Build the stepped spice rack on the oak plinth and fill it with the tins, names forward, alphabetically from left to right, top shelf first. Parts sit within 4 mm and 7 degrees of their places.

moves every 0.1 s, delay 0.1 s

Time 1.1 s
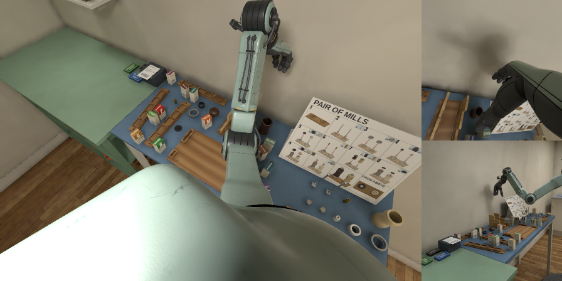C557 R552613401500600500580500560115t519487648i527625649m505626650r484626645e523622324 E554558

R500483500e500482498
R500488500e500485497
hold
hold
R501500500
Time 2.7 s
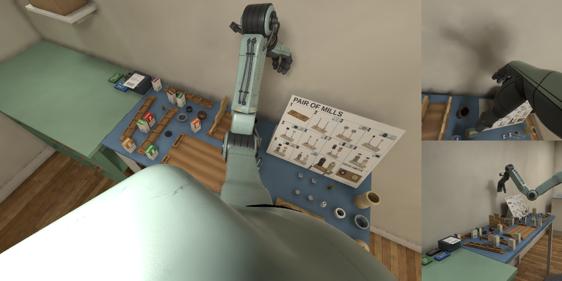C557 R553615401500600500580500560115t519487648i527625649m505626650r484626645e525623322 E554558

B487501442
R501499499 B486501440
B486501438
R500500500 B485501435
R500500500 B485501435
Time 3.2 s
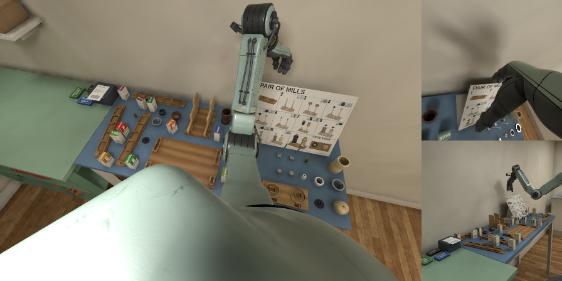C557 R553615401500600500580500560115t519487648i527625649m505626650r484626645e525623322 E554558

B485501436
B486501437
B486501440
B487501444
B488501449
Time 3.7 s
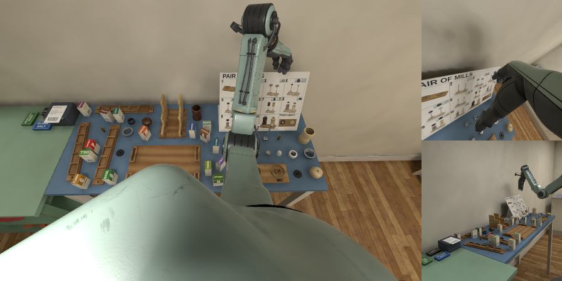C557 R553615401500600500580500560115t519487648i527625649m505626650r484626645e525623323 E554558

B490501454
B491501460
R499500501 B492500467
B494500474
B496500481
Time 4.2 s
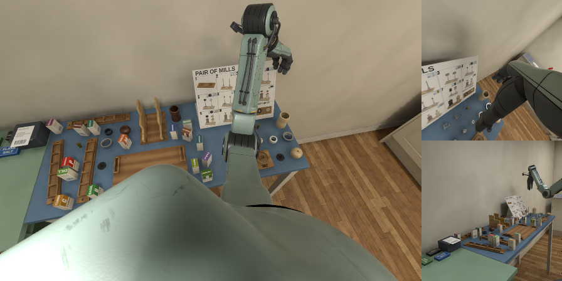C557 R553615401500600500580500560115t519487648i527625649m505626650r484626645e524623323 E554558

B498500489
R500500501 B498500495
B492500494
R499500500 B481501487
B471501478
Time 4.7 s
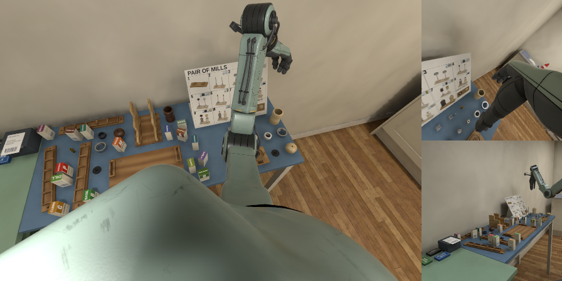C558 R552615401500600500580500560115t519487648i527625649m505626650r484626645e522623321 E554558

R497497495 B462501473
R499498497 B453501468
B447502463
B445502459
B444502459
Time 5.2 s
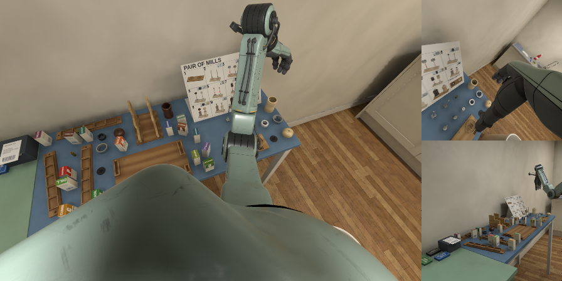C557 R553615401500600500580500560115t519487648i527625649m505626650r484626645e522623321 E554558

B444502459
B447502460
R500500500 B452502464
B459502470
B467501477
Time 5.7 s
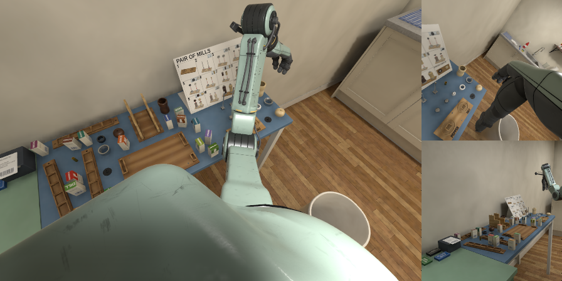C557 R553615401500600501580499560115t519487648i527625649m505626650r484626645e524623324 E554558

R501501502 B477501485
R500501502 B488500492
B497500499
B501500504
B501500508
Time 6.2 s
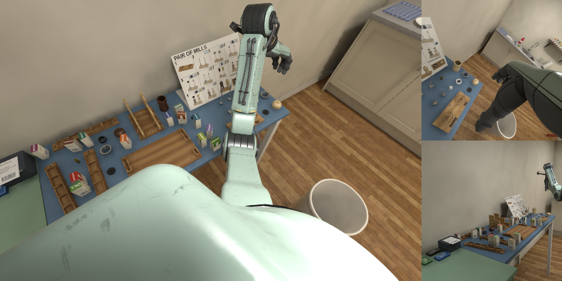C557 R553615401500600501580499560115t519487648i527625649m505626650r484626645e523623324 E554558

B500500513
B500500519
B500500525
R499500501 B500500530
B500500535
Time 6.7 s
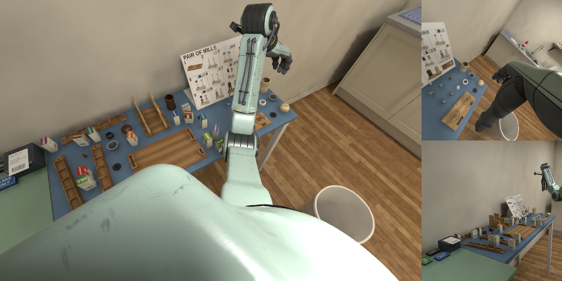C557 R552615401500600500580500560115t519487648i527625649m505626650r484626645e522623324 E554558

R499500500 B500500539
B500500543
B500500547
B500500551
B500500554
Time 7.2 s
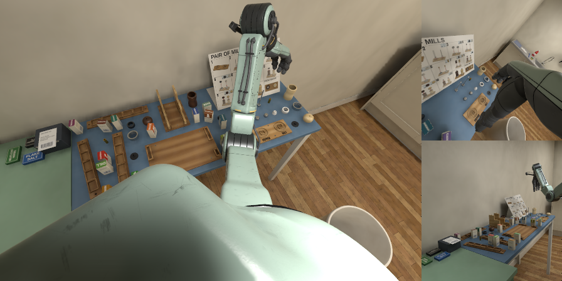C557 R552615401500600500580500560115t519487648i527625649m505626650r484626645e521623324 E554558

B500500557
R499500500 B500500560
B500501563
B500501565
B499501566
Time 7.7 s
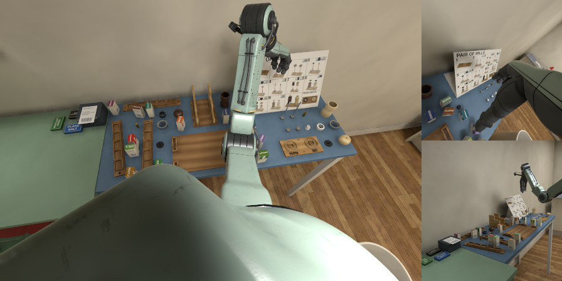C557 R552615401500600500580500560115t519487648i527625649m505626650r484626645e523623324 E554558

B499501567
B500501568
B500501569
B500501569
B500501569
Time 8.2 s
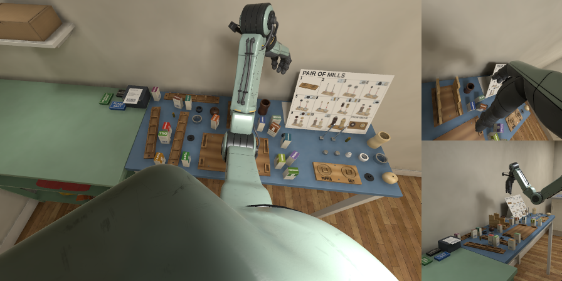C557 R552615401500600500580500560115t519487648i527625649m505626650r484626645e523623324 E554558

B500501568
B499501567
B499501565
B500501564
B500501562
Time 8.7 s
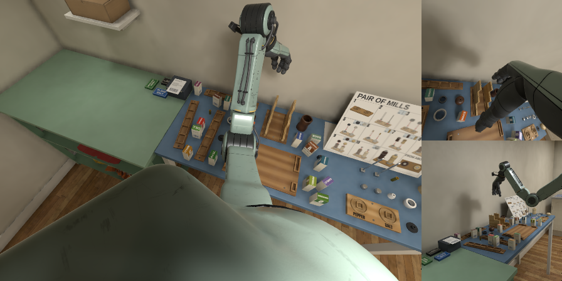C557 R552615401500600500580500560115t519487648i527625649m505626650r484626645e521623324 E554558

B499501559
B499501556
B500501553
B500501549
R501500500 B499501545
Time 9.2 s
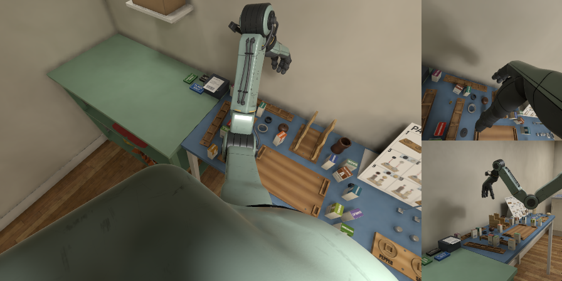C557 R552615401500600500580499560115t519487648i527625649m505626650r484626645e521623324 E554558

B499501541
B499501538
B500501533
B500501529
R502500500 B499501523
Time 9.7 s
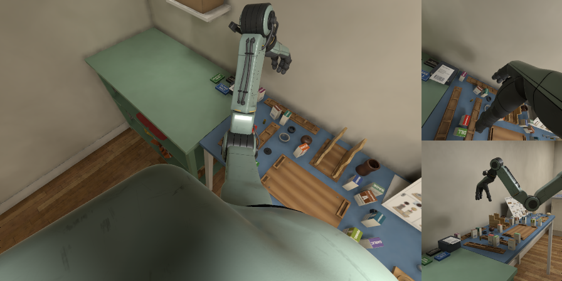C557 R552615401500600500580499560115t519487648i527625649m505626650r484626645e523623324 E554558

B499501518
B500501514
R500499499 B500501508
hold
hold
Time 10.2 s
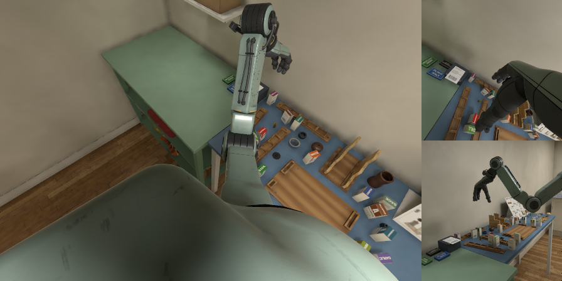C557 R552615401500600500580499560115t519487648i527625649m505626650r484626645e523623324 E554558

R501500499
hold
R500500500
hold
hold
hold
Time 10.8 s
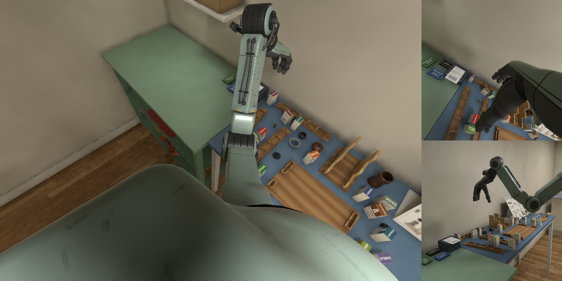C557 R552615401500600500580500560115t519487648i527625649m505626650r484626645e523623324 E554558

B500500500 E492499
E469495
E437490
E404485
E381481
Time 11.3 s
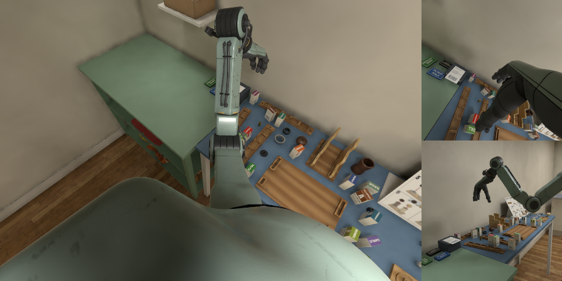C555 R514615407500600500565500576115t519487648i527625649m505626650r484626645e503623325 E541556

E372480
E380481
E403485
E438490
hold
